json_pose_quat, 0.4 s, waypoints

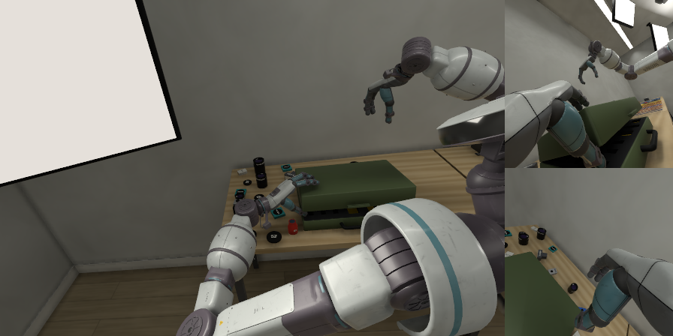R 725 -101 1172, -1 -1 -100, 99 15 -1, 87, tips 22 4 153, 30 111 155, 6 112 154. L 616 222 930, 11 -84 -53, -32 47 -82, 110, tips 21 7 153, 30 -123 155, 6 -123 154. Base. Camera -223 477 1601, 86 -6 -51, -15 -98 -14
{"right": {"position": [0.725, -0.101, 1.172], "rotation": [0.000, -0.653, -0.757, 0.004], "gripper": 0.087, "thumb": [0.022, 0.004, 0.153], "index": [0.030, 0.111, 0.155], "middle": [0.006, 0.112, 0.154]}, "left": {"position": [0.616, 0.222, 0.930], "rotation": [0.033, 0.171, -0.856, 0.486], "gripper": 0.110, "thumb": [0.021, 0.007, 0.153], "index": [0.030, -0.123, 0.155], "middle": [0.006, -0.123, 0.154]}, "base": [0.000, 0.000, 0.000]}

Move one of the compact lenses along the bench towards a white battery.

{"right": {"position": [0.803, -0.099, 1.080], "rotation": [0.002, -0.589, -0.808, -0.003], "gripper": 0.076, "thumb": [0.022, 0.010, 0.154], "index": [0.030, 0.106, 0.155], "middle": [0.006, 0.106, 0.154]}, "left": {"position": [0.617, 0.222, 0.931], "rotation": [0.034, 0.171, -0.856, 0.486], "gripper": 0.096, "thumb": [0.022, 0.004, 0.154], "index": [0.030, -0.123, 0.154], "middle": [0.006, -0.124, 0.154]}}
